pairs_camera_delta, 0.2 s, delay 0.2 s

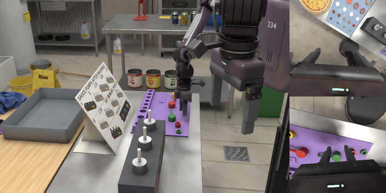R 188 71 1538, 2 90 44, 15 43 -89, 42. L 170 32 624, 2 90 44, -29 -41 86, 110. Base. Camera 1601, -2 -90 -44

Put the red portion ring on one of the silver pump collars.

R: position x=-21 y=+19 z=-37 rotation rx=-0.1 ry=-8.3 rz=-4.0 | L: position x=-1 y=+0 z=+0 rotation rx=+0.1 ry=+0.0 rz=+0.0 | base forward=+0 left=+0 turn_left=+0.0
